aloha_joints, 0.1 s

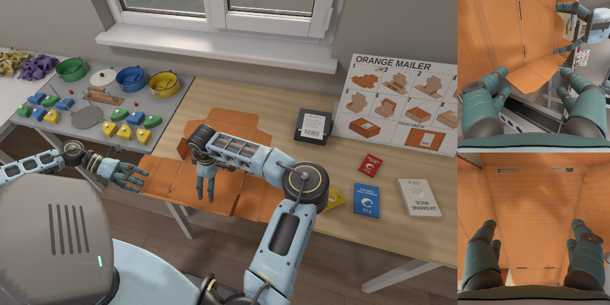R joints 96 18 -102 94 -85 80 75, 444 -13 50, 0 0 -100, -100 -1 0, 112, tips 19 -66 131, 19 66 131, -19 66 131, -19 -66 131. L joints 72 93 -92 121 -36 53 -96, 360 212 78, 5 -85 -52, -6 -53 85, 80, tips 19 48 131, 19 -48 131, -19 -48 131, -19 48 131. Torso joints 612. Base. Camera 60 -249 821, 54 23 -81, 30 -95 -7
[1.252, 1.630, -1.614, 2.104, -0.634, 0.930, -1.667, 0.71, 0.019, 0.048, 0.131, 0.019, -0.048, 0.131, -0.019, -0.048, 0.131, -0.019, 0.048, 0.131, 1.678, 0.322, -1.777, 1.649, -1.479, 1.391, 1.301, 1.00, 0.019, -0.066, 0.131, 0.019, 0.066, 0.131, -0.019, 0.066, 0.131, -0.019, -0.066, 0.131, 0.612, 0.000, 0.000, 0.000]

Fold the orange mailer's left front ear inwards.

[1.237, 1.649, -1.629, 2.099, -0.587, 0.945, -1.724, 0.71, 0.019, 0.048, 0.131, 0.019, -0.048, 0.131, -0.019, -0.048, 0.131, -0.019, 0.049, 0.131, 1.663, 0.322, -1.789, 1.653, -1.499, 1.370, 1.305, 1.00, 0.019, -0.065, 0.131, 0.019, 0.066, 0.131, -0.019, 0.066, 0.131, -0.019, -0.066, 0.131, 0.612, 0.000, 0.000, 0.000]
